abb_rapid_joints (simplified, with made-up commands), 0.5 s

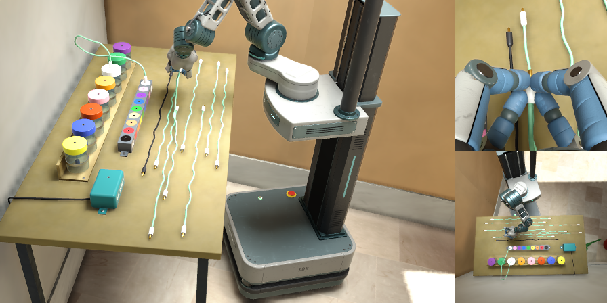R joints 54 -74 25 126 49 39 -118, 437 -257 111, -8 -66 -75, -35 72 -60, 13, tips 0 -14 155, 11 0 154, 0 18 156, -18 0 156. Torso joints 582. Base. Camera 729 1456 1049, -22 -76 -61, -97 23 6
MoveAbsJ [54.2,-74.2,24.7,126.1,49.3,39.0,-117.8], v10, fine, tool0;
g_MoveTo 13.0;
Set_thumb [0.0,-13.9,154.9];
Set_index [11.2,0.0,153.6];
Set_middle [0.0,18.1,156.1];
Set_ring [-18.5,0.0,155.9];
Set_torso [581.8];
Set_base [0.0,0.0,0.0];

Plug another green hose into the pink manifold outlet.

MoveAbsJ [61.0,-79.5,15.3,130.3,39.1,27.2,-83.9], v100, fine, tool0;
g_MoveTo 0.0;
Set_thumb [0.0,-13.5,154.8];
Set_index [10.7,0.0,153.4];
Set_middle [0.0,11.1,153.0];
Set_ring [-12.4,0.0,153.2];
